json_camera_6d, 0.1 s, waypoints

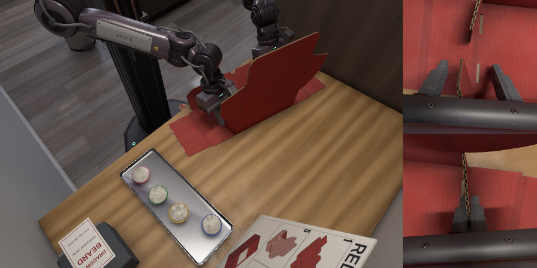R 66 -41 772, 25 72 65, -75 57 -34, 2. L 251 -193 857, 28 83 48, -87 43 -24, 60. Base. Camera 1448, -4 -55 -84
{"right": {"position": [0.066, -0.041, 0.772], "rotation": [0.611, 0.405, -0.680, -0.751, 0.568, -0.337], "gripper": 0.002}, "left": {"position": [0.251, -0.193, 0.857], "rotation": [0.405, 0.348, -0.845, -0.871, 0.428, -0.241], "gripper": 0.060}, "base": [0.000, 0.000, 0.000]}

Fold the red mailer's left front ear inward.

{"right": {"position": [0.063, -0.037, 0.780], "rotation": [0.627, 0.419, -0.656, -0.749, 0.557, -0.360], "gripper": 0.000}, "left": {"position": [0.266, -0.166, 0.848], "rotation": [0.403, 0.353, -0.844, -0.872, 0.427, -0.238], "gripper": 0.060}, "base": [0.000, 0.000, 0.000]}
